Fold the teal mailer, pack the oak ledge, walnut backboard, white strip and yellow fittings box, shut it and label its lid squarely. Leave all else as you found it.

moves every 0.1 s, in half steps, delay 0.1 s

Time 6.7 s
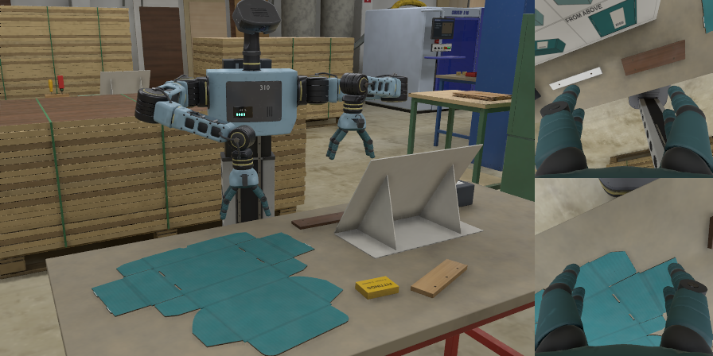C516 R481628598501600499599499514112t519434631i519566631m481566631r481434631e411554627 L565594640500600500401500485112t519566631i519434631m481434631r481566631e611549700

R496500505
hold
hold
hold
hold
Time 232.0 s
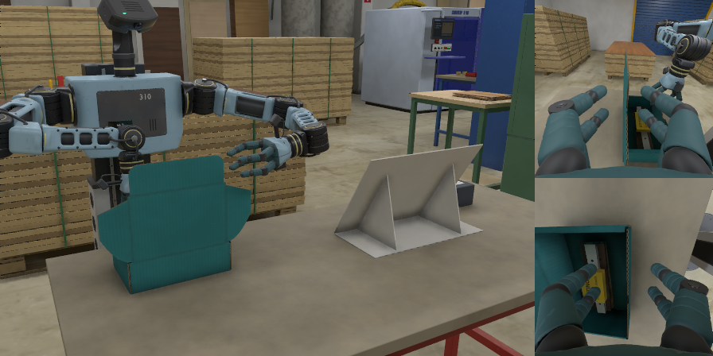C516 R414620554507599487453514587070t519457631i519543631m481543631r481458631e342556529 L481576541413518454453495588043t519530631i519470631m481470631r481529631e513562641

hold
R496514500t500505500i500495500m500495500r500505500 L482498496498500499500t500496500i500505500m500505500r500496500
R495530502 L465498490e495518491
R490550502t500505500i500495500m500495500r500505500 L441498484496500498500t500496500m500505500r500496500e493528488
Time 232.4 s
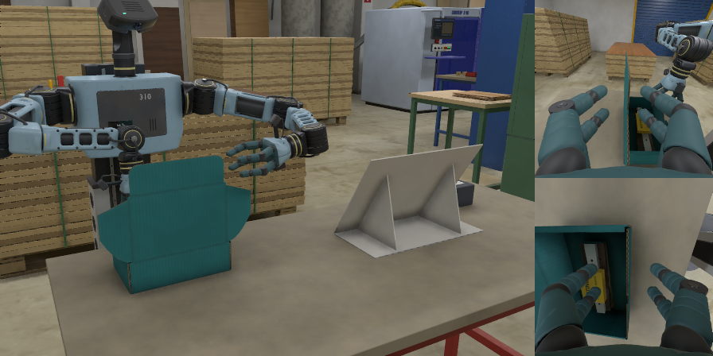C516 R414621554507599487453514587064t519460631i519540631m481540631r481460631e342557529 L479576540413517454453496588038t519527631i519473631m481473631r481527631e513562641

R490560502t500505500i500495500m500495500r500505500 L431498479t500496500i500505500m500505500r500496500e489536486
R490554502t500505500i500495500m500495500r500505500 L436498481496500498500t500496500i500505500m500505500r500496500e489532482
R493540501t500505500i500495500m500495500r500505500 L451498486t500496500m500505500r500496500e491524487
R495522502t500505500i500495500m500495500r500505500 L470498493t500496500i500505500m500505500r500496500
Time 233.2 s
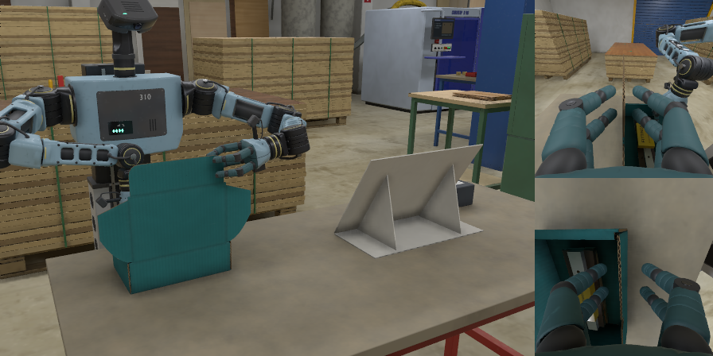C516 R413631554507599487453514587042t519472631i519530631m481530631r481471631e341562529 L468576536413517453452498588018t519518631i519483631m481484631r481519631e511568638

Rt500505500i500495500m500495500r500505500 Lt500496500m500505500r500496500
Rt500505500i500495500m500495500r500505500 Lt500496500i500505500m500505500r500499500
Rt500505500i500495500m500495500r500505500 Lt500496500i500505500m500505500r500502500
Rt500505500i500495500m500495500r500505500 Lt500496500m500505500
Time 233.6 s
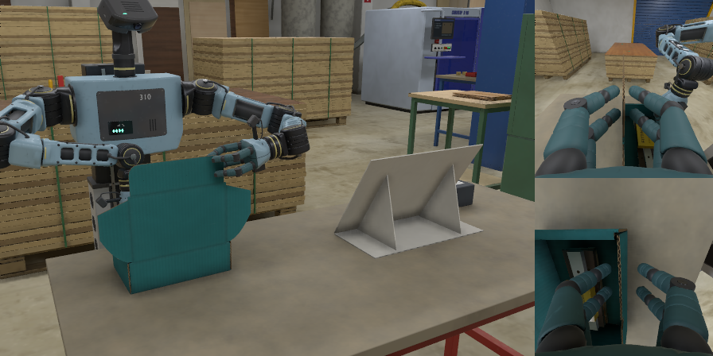C516 R413631554507599487453514587032t519477631i519525631m481525631r481475631e341562529 L468576536413517453452498588010t519513631i519487631m481489631r481516631e511568638

Rt500505500i500495500m500495500r500505500 Lt500496500i500505500m500505500
Rt500505500i500495500m500495500r500505500 Lt500496500i500505500m500505500
Rt500505500i500495500m500495500r500505500 Lt500496500
Rt500505500i500495500m500495500r500505500 Lt500498499i500503498m500505497r500496499
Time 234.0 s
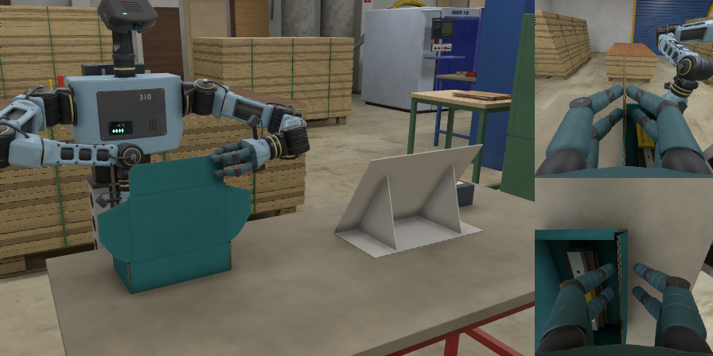C516 R413631554507599487453514587021t519483631i519520631m481519631r481481631e341562529 L468576536413517453452498588001t519510631i519493631m481493632r481518631e511568638

Rt500505500i500495500m500495500r500505500 Lt500492496i500512493m500515492r500486495
Rt500505500i500495500m500495500r500505500 Lt500486492i500521487m500523486r500478490
Rt500505500i500495500m500495500r500505500 Lt500484492i500522487m500523486r500478490
Rt500505500i500495500m500495500r500505500 Lt500485492r500483492
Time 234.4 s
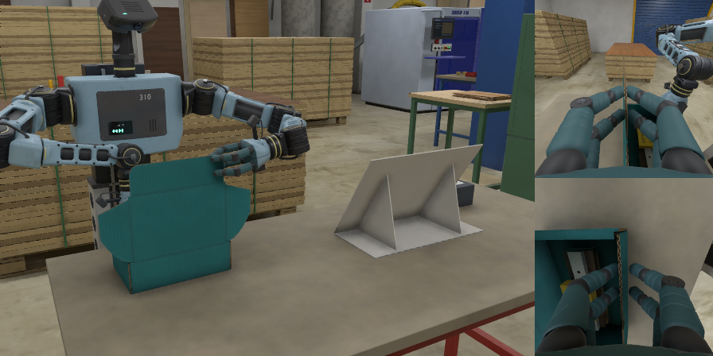C516 R413631554507599487453514587008t519490631i519513631m481513631r481487631e341562529 L468576536413517453452498588000t519508630i519495629m481497630r481510628e511568638

Rt500505500i500495500m500495500r500505500 Lr500484492
Rt500500499i500495500m500495500r500505500
Rt500499500i500495500m500495500r500505500
Rt500501500m500499500r500503500
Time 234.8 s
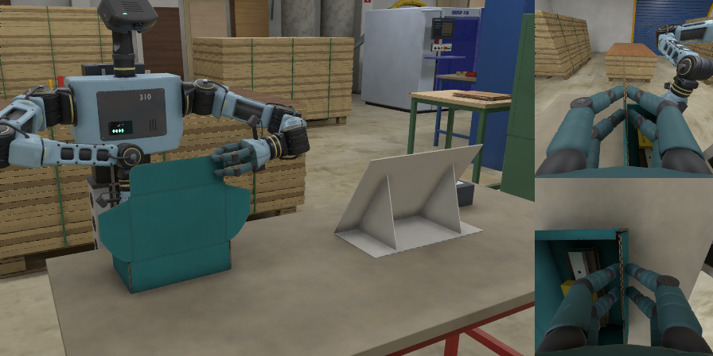C516 R413631554507599487453514587002t519491631i519509632m481509632r481492631e341562529 L468576536413517453452498588000t519508630i519495629m481497630r481510628e511568638

Rt500508497i500490495m500490495r500509495
Rt500515493i500482489m500481489r500518489
Rt500518490i500476484m500475484r500525484
Rt500517491i500477486m500476486r500523486 Li500520488m500520488
hold
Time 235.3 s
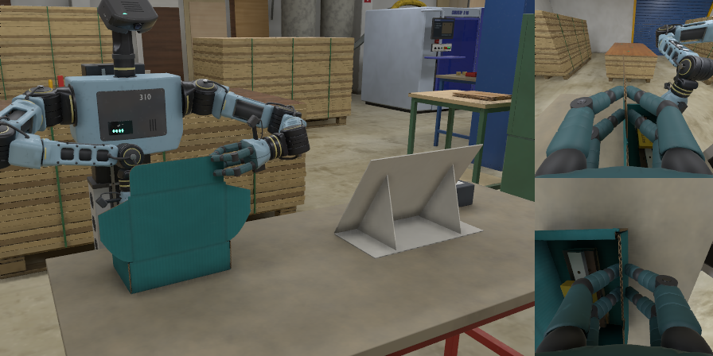C516 R413632554507599488453514587000t519493630i519507630m481507630r481494630e341562529 L468576536413517453452498588000t519508630i519495629m481497630r481510628e511568638

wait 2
L496500505493500497500
L494500508486500491500e497514507
L491502514474500485500e495526515
L492502518463500480500e493536523
L490506522453500474500
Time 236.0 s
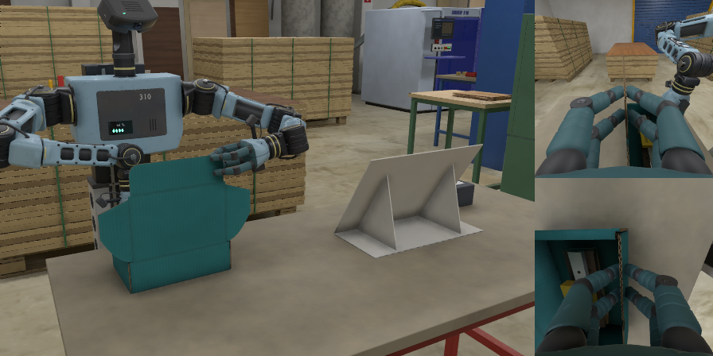C516 R413631554507599488453514587000t519493630i519507630m481507630r481494630e341562529 L467576537414517452453508588000t519508630i519495629m481497630r481510628e511571641

L490508522446500470500
L489512524442500468500
L489516524440500468500m500518489r500481491
L490520522440500468500
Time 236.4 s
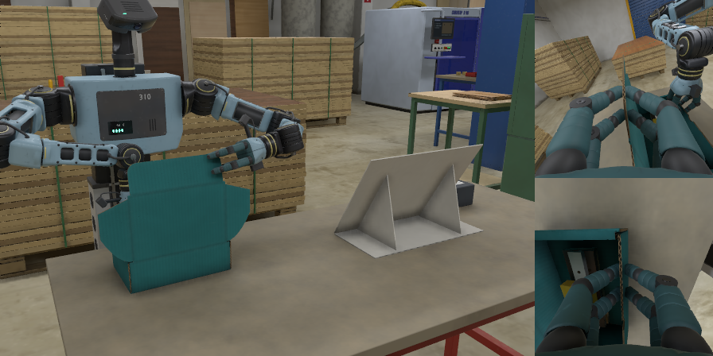C516 R413631555507599488453514587000t519493630i519506630m481507630r481494630e341562529 L466576540416516447455536582000t519507629i519494630m481498629r481512629e511574645

L490524522441500466500
L491526520441500466500
L492530518441500466500i500523487
L493530514440500468500e487528527
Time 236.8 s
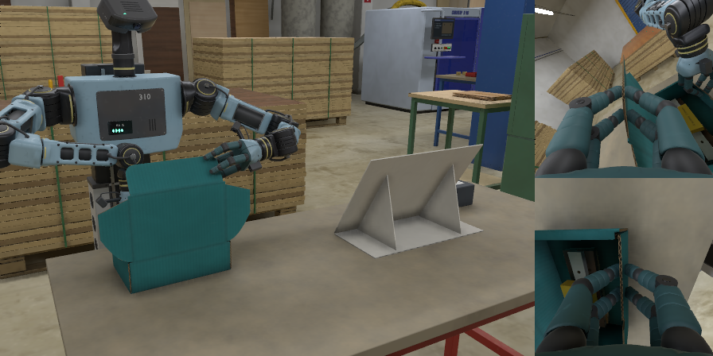C516 R413631555507599488453514587000t519493630i519506630m481507630r481494630e342562529 L464578543419513442464567565000t519506629i519493630m481497630r481510628e510578651

L494532513440502468500
L495532511440502468500m500521488r500484492
L497534512441500466500
L498534510441500466500
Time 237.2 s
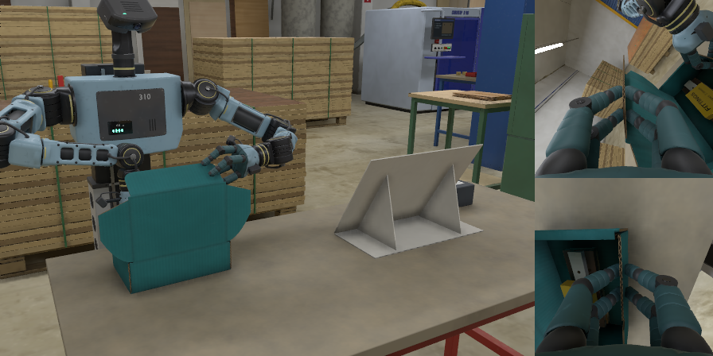C516 R413631555507599488453514587000t519493630i519507630m481507630r481494630e341562529 L463582545421507439479590538000t519507629i519493630m481496630r481509628e508582655

L498534508440500468500
L500534504440500468500e472542503
L500534500442500468500
L501534498442500468500
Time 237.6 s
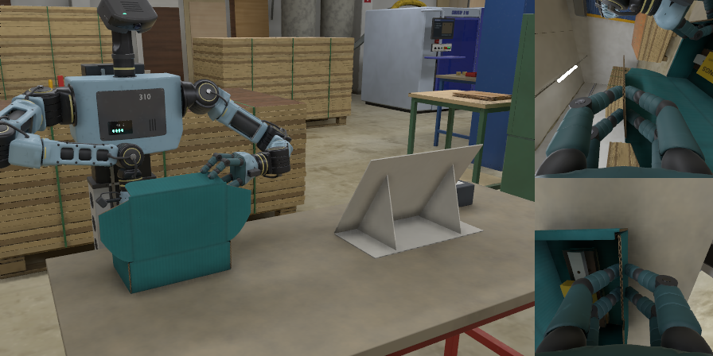C516 R413631555507599488453514587000t519493630i519506630m481507630r481494630e341562529 L462586546422501438496600506000t519507629i519494630m481495630r481509628e503589657

L504534497445500467500
L504530497449500472500
L504526497456500475500
L504520497469500481500
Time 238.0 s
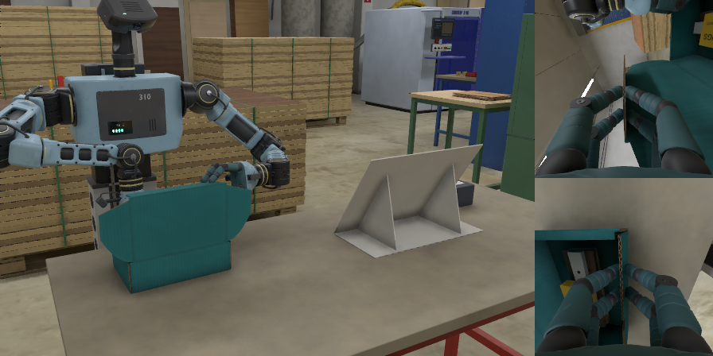C516 R413631555507599488453514587000t519493630i519506630m481507630r481494630e342562529 L463590546422495438514596474000t519507629i519494630m481495631r481509628e498596656

L503514499480500486500
L502510501
hold
hold
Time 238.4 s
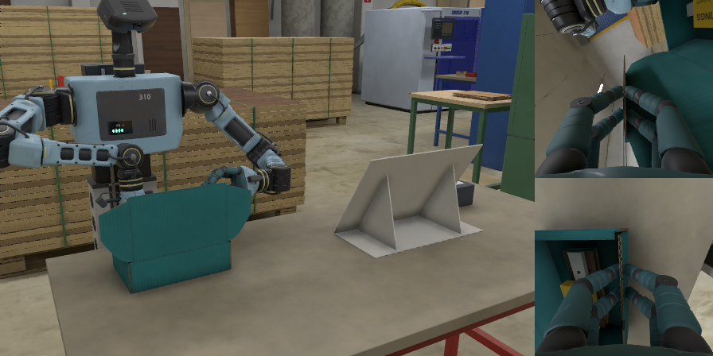C516 R413631554507599488453514587000t519493630i519506630m481507630r481494630e342562529 L463592545421492439522589460000t519507629i519494630m481495631r481509628e495599655

L502506501500500500500
hold
hold
hold
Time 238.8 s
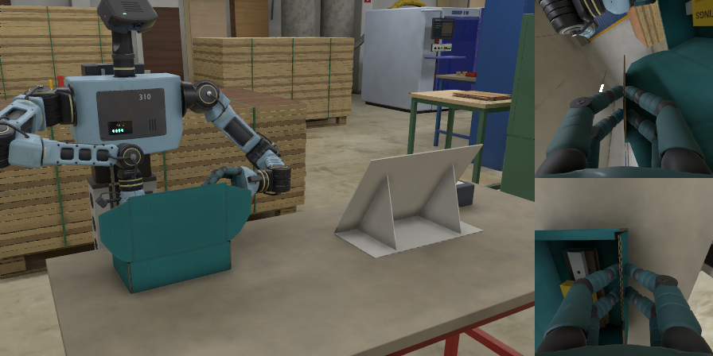C516 R413631554507599488453514587000t519493630i519506630m481507630r481494630e342562529 L463593545421492439522589459000t519507629i519494630m481495631r481509628e495599655

L499500502500500500500m500522486r500485492
hold
hold
hold
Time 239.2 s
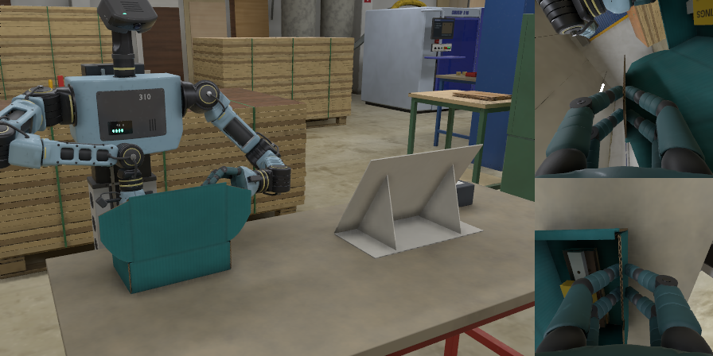C516 R413631554507599488453514587000t519493630i519506630m481507630r481494630e341562529 L463592545421491439522589459000t519507629i519494630m481496630r481509628e495599655

L499498502500500500500
hold
hold
Lm500520488r500484491
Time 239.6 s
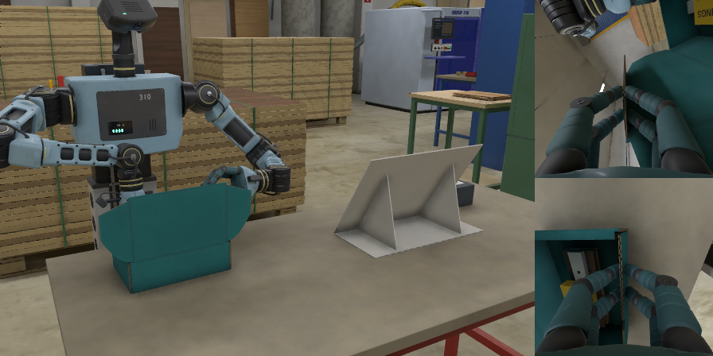C516 R413631554507599488453514587000t519493630i519506630m481507630r481494630e341562529 L463592545421491439522589459000t519507629i519494630m481496630r481510628e495599655

Rt500517491i500478488m500477487
L499498502
hold
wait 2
Rt500511495i500486493m500486493r500514493 L499500502t500492496i500514493m500512494r500489495
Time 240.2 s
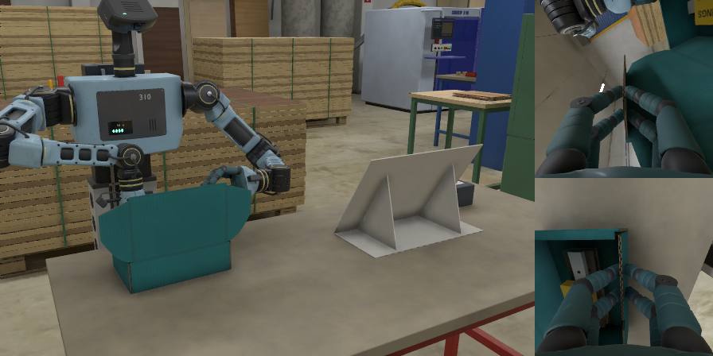C516 R413631554507599488453514587000t519493630i519507630m481507630r481494630e341562529 L463592545421491439522589459000t519507629i519494630m481496630r481510628e495599655

Rt500502499i500498499m500498499r500502499 Lt500499499i500502499m500502499r500498499
Rt500498500i500502500m500502500r500498500 Lt500502500i500498500m500498500r500502500
Rt500496500i500504500m500504500r500496500 Lt500504500i500496500m500496500r500504500
Rt500492500i500508500m500507500r500492500 Lt500508501i500491500m500489500r500509501
Rt500479500i500520500m500521500r500479500 Lt500520502i500478500m500474500r500524502
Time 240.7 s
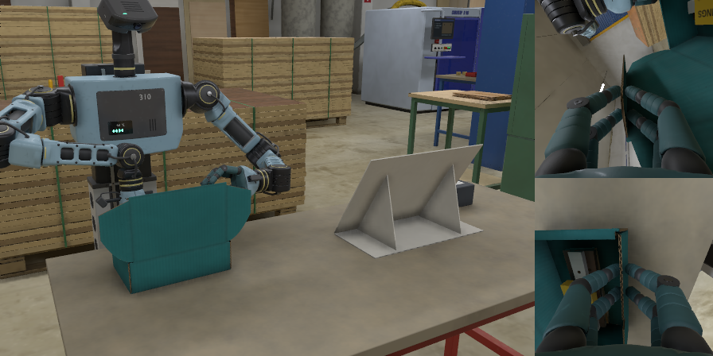C516 R413631555507599487453514587006t519489631i519511631m481511631r481490631e341562529 L463592546421491439522589459008t519511630i519487631m481491630r481514629e495599655

Ri500519500m500519500r500480500 Lt500518501i500477499r500528501
Rr500485500 Li500480498m500484500r500527500
Li500487498m500494500r500520499
Lt500502500i500498500r500513499
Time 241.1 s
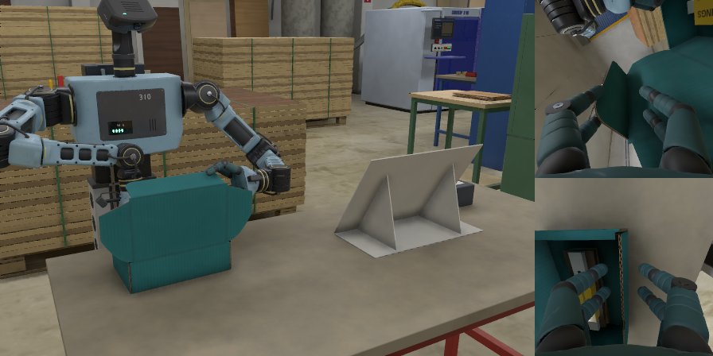C516 R413631554507599487453514587042t519471631i519528631m481529631r481472631e341562529 L463592545421491439522589459047t519529631i519465630m481469631r481539630e495599655

Li500505501m500501500
Li500508501r500504500
R498494499 L500500500502500501500i500506501r500501501
R500480500 L504502502509502504500m500502500r500499501
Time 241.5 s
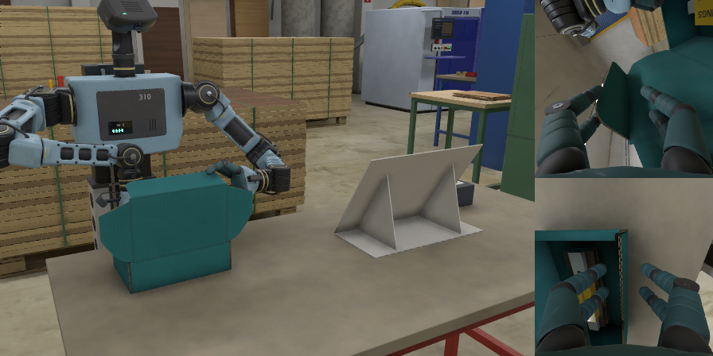C516 R413631554507599487453514587044t519470631i519530631m481530631r481470631e341562529 L463592545421491439522589459045t519530631i519468631m481469631r481545630e495599655

R496456498 L506500505520502509500r500497501
R494424495504500497500 L508494511531502514500m500503500r500495501
R477404478508498493500 L519484520539500520500r500494501
R449398448520498481500 L544478534546500524500m500503500r500494500
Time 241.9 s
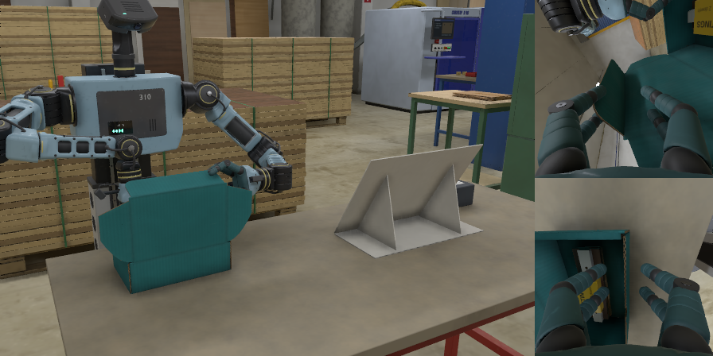C516 R412622553508599489453514587044t519470631i519530631m481530631r481470631e338557529 L465592546421494438515595472044t519530631i519470631m481469631r481541631e498597656

R421404414530496470500 L574476550546502524500r500492500
R400412392537496462500 L605478563539504516500r500491500
R396418377540496457500 L613482560523508502500m500499500
R408420366540496452500 L593486541500516480500m500499500
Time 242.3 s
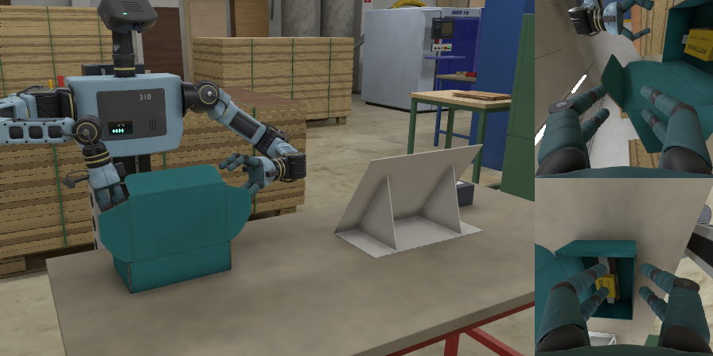C516 R399607539525596507453506588044t519470631i519530631m481530631r481470631e309553537 L479589555421501439506600494044t519530631i519470631m481471631r481532631e503589663

R433424356539498450500 L563492516478524461500
R465428344535498448500 L536496499466530449500
R495436341533500449500e527504480 L523498489460532444500
R519446346528500449500e559510459 L518498489458532443500
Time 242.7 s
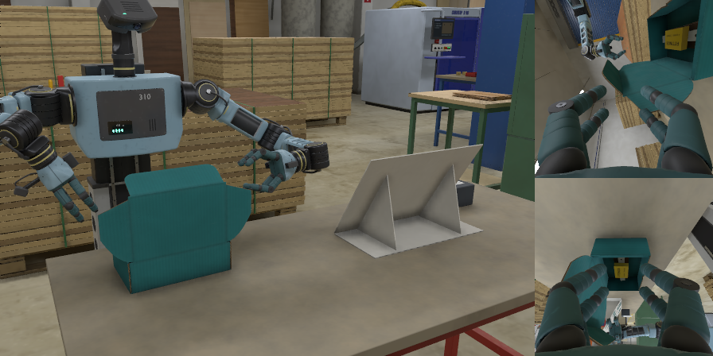C516 R392597519546585525452500588044t519470631i519530631m481530631r481470631e300553543 L487588557415511448523596482044t519530631i519470631m481470631r481531631e505587658

R536462371523500456500e572510454 L518498491458532443500
R544490419514502469500e563518463 L517496492458532443500
R545512466507502481500e544516476 L515496492459532441500
R537522495e526514488 L515496492457530440500
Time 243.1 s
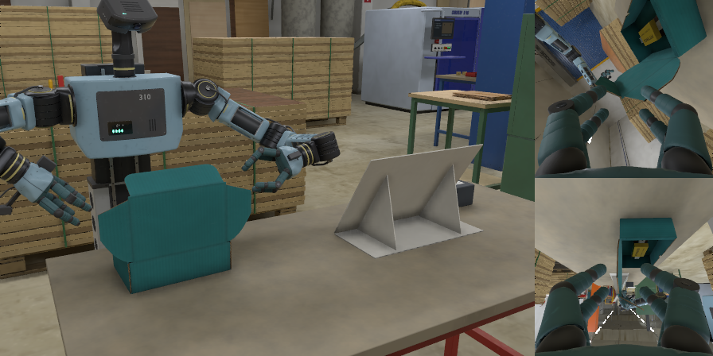C516 R398591500563569536451499587044t519470631i519530631m481530631r481470631e309554537 L490588555413527459545577455044t519530631i519470631m481470631r481530631e506585648

R523520507e514512493 L515496492457530440500
R513512506 L515496492458530443500
L516496490458530443500
L515498492459530441500
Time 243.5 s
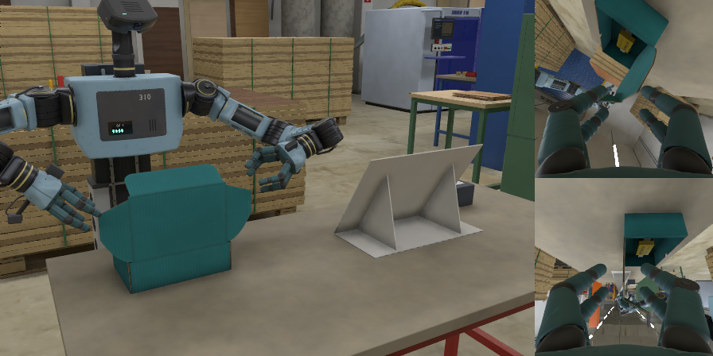C516 R402594500565567536452500588044t519470631i519530631m481530631r481470631e312557536 L493588553419548465556543429044t519530631i519470631m481470631r481530631e508580641

L513498491461530442500
L511500492462530445500
L501508489467526453500
L485522484476518467500
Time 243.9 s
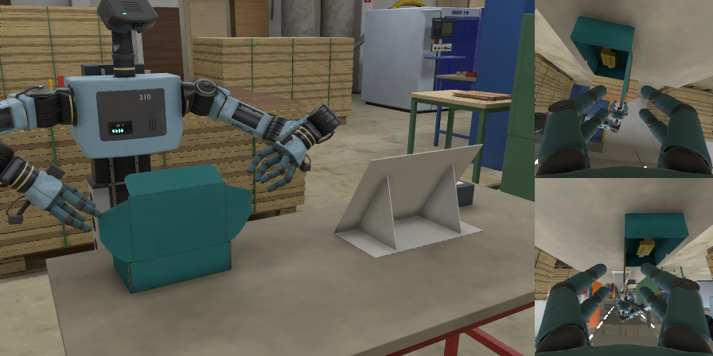C516 R402594500565567536452500588044t519470631i519530631m481530631r481470631e312557536 L495589552430562466552512416044t519530631i519470631m481470631r481530631e508578640

L471530482
L470530484
L476522489
hold
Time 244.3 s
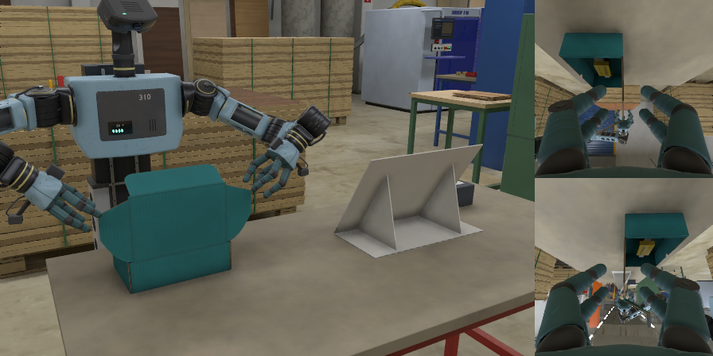C516 R402594500565567536452500588044t519470631i519530631m481530631r481470631e312557536 L491594549435567465548500412044t519530631i519470631m481470631r481530631e507580639

hold
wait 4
R500500504 L500500504
hold
hold
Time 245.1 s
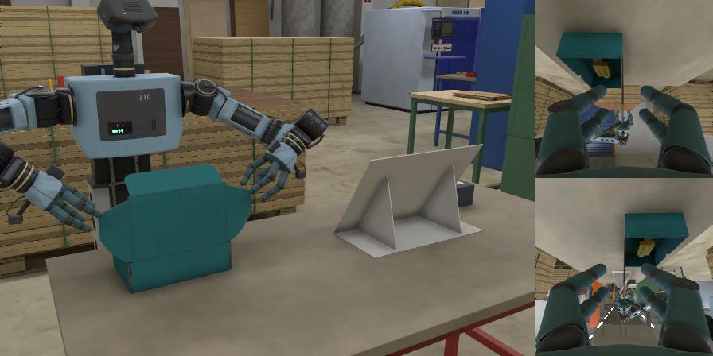C516 R402594500565567536452500588044t519470631i519530631m481530631r481470631e312557536 L491594548435567465548500412044t519530631i519470631m481470631r481530631e507580639

hold
R511508510t500503500i500497500m500497500r500503500 L492508498t500497500i500504500m500504500r500496500
R524518515t500505500i500495500m500495500r500505500 L483518494t500495500i500505500m500505500r500494500
R539534525 L471534486i500505500m500505500
R547542531t500505500i500495500m500495500r500505500 L466542484t500495500i500505500m500505500r500494500
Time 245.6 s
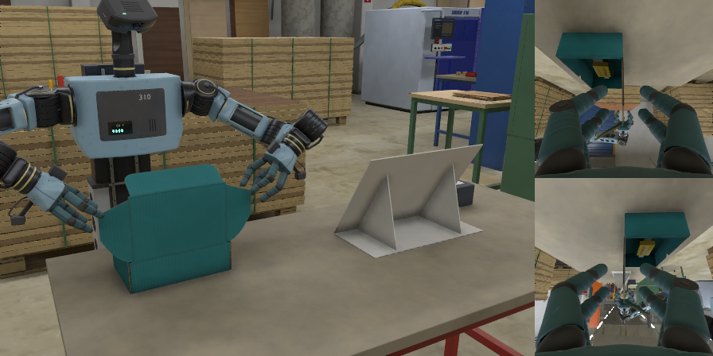C516 R403596501565567535452500588040t519472631i519528631m481528631r481472631e313557536 L490596548435567465548500412039t519528631i519472631m481473631r481528631e507581639

R545538527t500505500i500495500m500495500r500505500 L467538485t500495500i500505500m500505500r500494500
R534528522m500495500r500505500 L474530490i500505500m500505500r500494500
R520514514t500504500i500496500m500495500r500505500 L485516495498500499500t500495500i500505500m500505500r500494500
Rt500504500i500496500m500496500r500505500 Lt500495500i500505500m500505500r500494500
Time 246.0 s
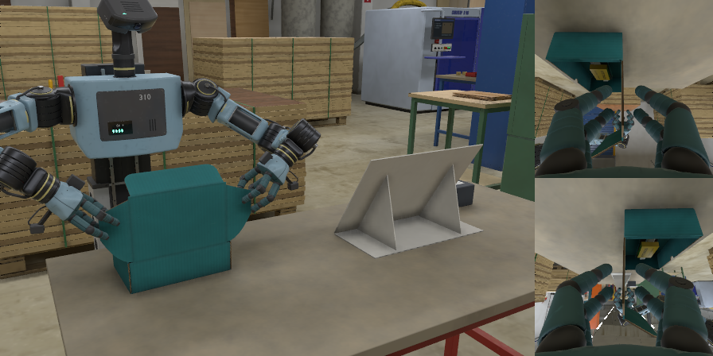C516 R411602505565567536452500588028t519478631i519522631m481522631r481478631e316560534 L485602545435567465548500412027t519521631i519478631m481479631r481520631e505584638

R502502505t500504500i500496500m500496500r500505500 Li500505500m500505500r500494500
Rt500504500i500496500m500496500r500505500 Lt500495500i500505500m500505500r500494500
Rt500504500i500496500m500496500r500505500 Lt500496500i500505500m500505500r500494500
Rt500504500i500496500m500496500r500505500 Lt500495500i500505500m500505500r500494500
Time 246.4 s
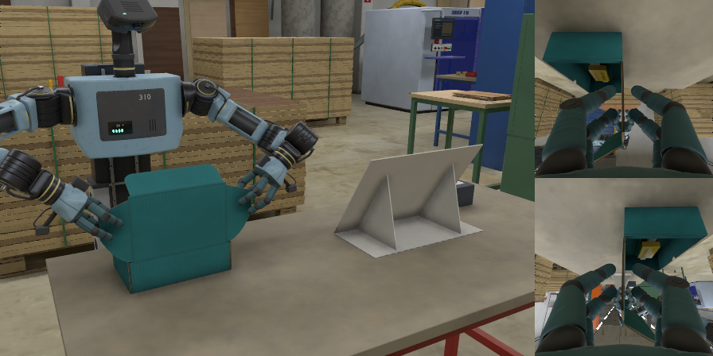C516 R412603506565567536452500588019t519483631i519518631m481518631r481484631e316560534 L484603545435567464548500412016t519516631i519484631m481484631r481514631e505584638

Rt500504500i500496500m500496500r500505500 Lt500495500i500505500m500505500r500494500
Rt500504500i500496500m500496500r500505500 Lt500495500i500505500m500505500r500494500
Rt500504500i500496500m500496500r500505500 Lt500495500i500505500m500505500r500494500
Rt500504500i500496500m500496500r500505500 Lt500495500i500505500m500505500
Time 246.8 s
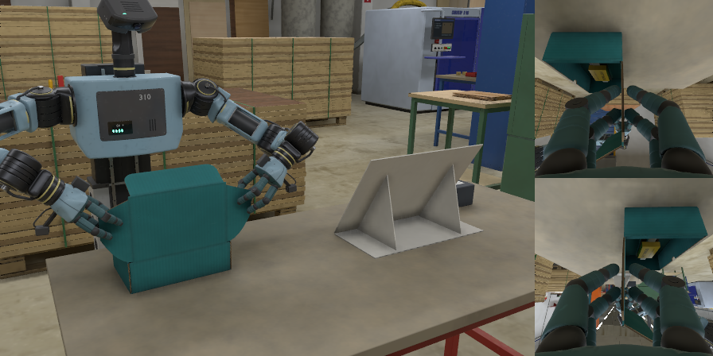C516 R412603506565567536452500588009t519488631i519513631m481513631r481489631e316560534 L484603545435567464548500412004t519510631i519489631m481490631r481507632e505584638

Rt500504500i500501500m500496500r500505500 Lt500495500i500501500m500501500r500499499
Rt500504500m500496500r500499500 Lt500499499i500504498m500505498r500494497
Rt500505500m500501500r500499499 Lt500496497i500510495m500511495r500488494
Rt500501499i500497499m500498499r500504498 Lt500493495i500516492m500517491r500484491
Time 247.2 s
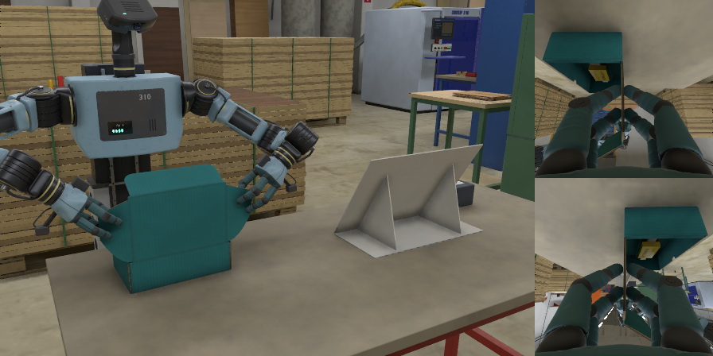C516 R412603506565567536452500588004t519492631i519513631m481509631r481491631e316560534 L484603545435567464548500412000t519507631i519490631m481490632r481506632e505584638

Rt500503498i500491497m500492497r500510496 Lm500516492r500484492
Rt500506496i500485494m500487494r500515494 Li500514494
Rt500507496i500486494m500486493r500515493 Lt500493497i500513494
Ri500489495m500487494
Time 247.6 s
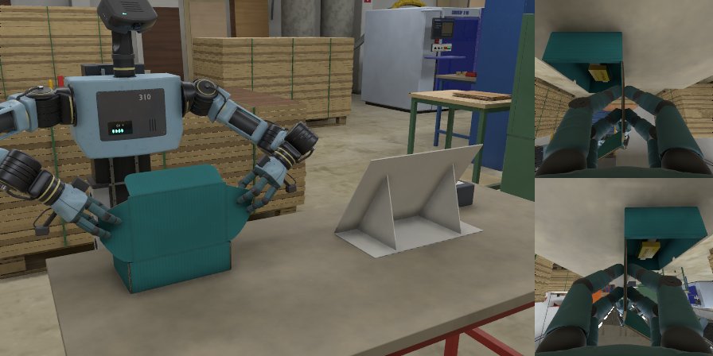C516 R412603506565567536452500588000t519494630i519509630m481508630r481494630e316560534 L484603545435567464548500412000t519506630i519492631m481492631r481505631e505584638

Rt500506497
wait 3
R497498505499508502500 L497498505500492500500
R496498509499518502500 L496498509500484500500
R492498516500532500500 L491498515500468500500e511500552
R491498524500546500500e440480529 L485498522500454500500
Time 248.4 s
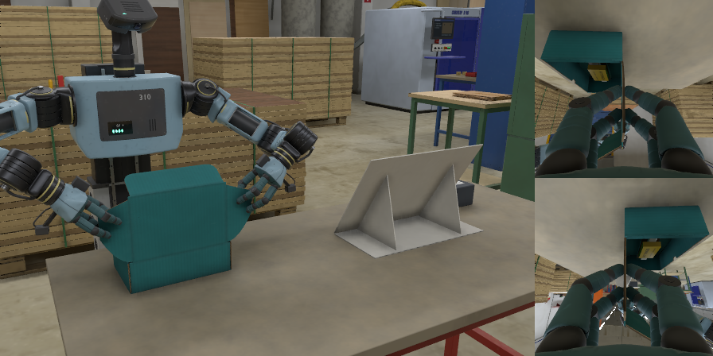C516 R412603506567567532457500590000t519494630i519509630m481508630r481494630e312560536 L484603545437567461552500415000t519506630i519492631m481492631r481505631e505585641

R490498531500558500500 L479498526500442500500
R492498536500564500500 L475498526500436500500
R496498538500568500500 L471498524500432500500
R499498539500570500500 L468498521499432502500
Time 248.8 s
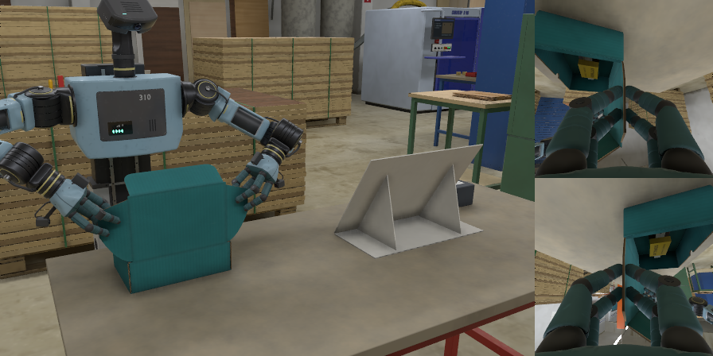C516 R410603509573568513483500598000t519494630i519508629m481508630r481495630e304557540 L482603548450567446573500432000t519507630i519493630m481491631r481505631e507584652

R506498540501570498500 L465498519499432502500
R509498542501568498500 L463498514499432502500
R514498540501568498500 L460498510499430502500
R518498537499570497500 L460498506499430502500
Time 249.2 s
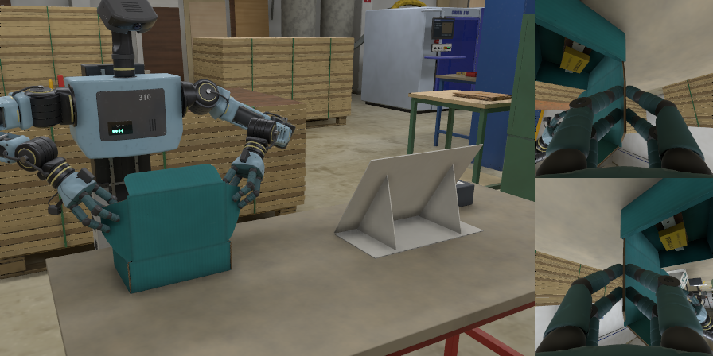C516 R410603515571568481526500597000t519494630i519508629m481507630r481493630e298555545 L477603551477568430595500468000t519507630i519493630m481492631r481505631e507582662

R522498533499570497500 L461498499497430501500
R526498530498572499500i500491496m500490495 L462498496497428501500
R528496524498572499500 L464498492498428499500
R532496522498572499500 L466498488498428499500i500511495m500513494
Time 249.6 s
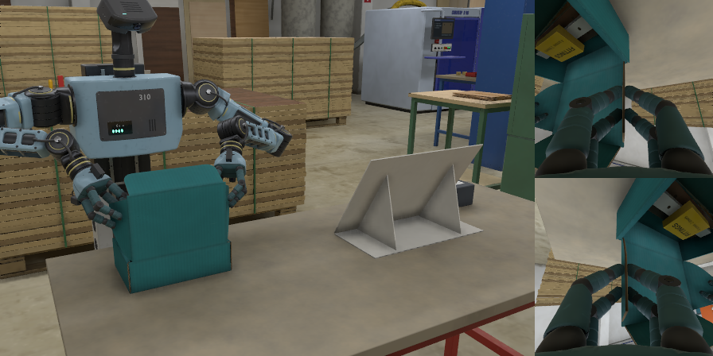C516 R413603520559568456560500580000t519494629i519509630m481506630r481492631e306559539 L472603551505567426600500506000t519507630i519493630m481493630r481507631e502592654

R535498521498572499500 L467498485500428500500
R535498519498570499500e644530452 L468498483500430500500
R532498517497564501500 L470498484500436500500
R528498515497554501500 L474498485501444498500
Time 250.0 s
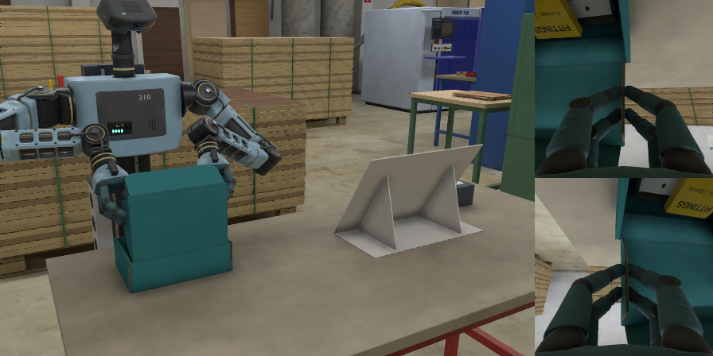C516 R417603522538567436586499550000t519494629i519509630m481506630r481492631e327564531 L468603549532567433590501544000t519506630i519492631m481493631r481507632e491601637

R521498512497540501500i500489496r500517492 L478498490501458498500
R515496509499528502500 L483498494501472498500
hold
hold
